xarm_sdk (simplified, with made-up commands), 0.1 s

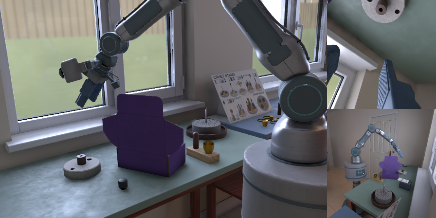R 491 550 288, 38 45 -81, -76 64 0, 57. Base. Camera -608 656 516, 91 -34 -24, -36 -93 -3
arm.set_servo_cartesian([491.1, 550.4, 287.8, 179.9, 36.4, -130.2])
arm.set_gripper_position(539)
base.move(0.0, 0.0, 0.0)

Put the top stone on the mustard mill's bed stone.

arm.set_servo_cartesian([492.0, 550.5, 266.1, 179.9, 36.4, -130.2])
base.move(0.1, -0.2, 0.0)
